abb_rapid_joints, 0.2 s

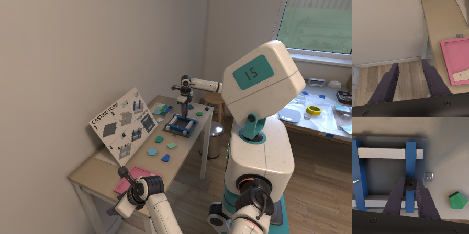R joints 86 72 -74 87 -92 102 31, 454 -471 56, 0 0 -100, -26 -96 0, 24. L joints 111 76 -93 122 -102 71 41, 514 315 158, 64 -9 -77, -14 -99 0, 50. Torso joints 292. Base. Camera 178 659 844, 24 -79 -57, -96 -29 0
T_ROB_R: MoveAbsJ [86.0,71.8,-74.4,87.4,-91.7,101.6,30.6], vmax, fine, tool0;
T_ROB_R: g_MoveTo 24.1;
T_ROB_L: MoveAbsJ [110.6,76.4,-92.6,122.0,-101.8,71.1,40.8], vmax, fine, tool0;
T_ROB_L: g_MoveTo 49.6;
Set_torso [292.3];
Set_base [0.0,0.0,0.0];

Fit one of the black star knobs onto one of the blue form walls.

T_ROB_R: MoveAbsJ [85.7,71.5,-74.1,86.7,-92.0,101.7,39.0], vmax, fine, tool0;
T_ROB_R: g_MoveTo 0.0;
T_ROB_L: MoveAbsJ [110.6,76.3,-92.6,122.0,-101.8,71.1,40.8], vmax, fine, tool0;
Set_base [0.0,-0.1,0.0];
